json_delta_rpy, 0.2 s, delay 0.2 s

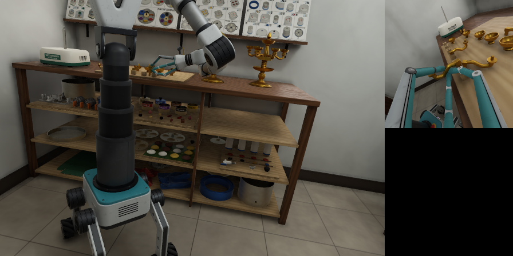R 299 -317 859, 72 60 -34, 15 -61 -78, 5, tips 0 -18 198, 3 2 199, -5 2 199. Base. Camera -947 326 1016, 75 -58 -33, -58 -81 10

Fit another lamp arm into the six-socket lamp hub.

{"arm": {"position": {"x": -0.6, "y": 2.7, "z": -0.8}, "grip": 0.05}}
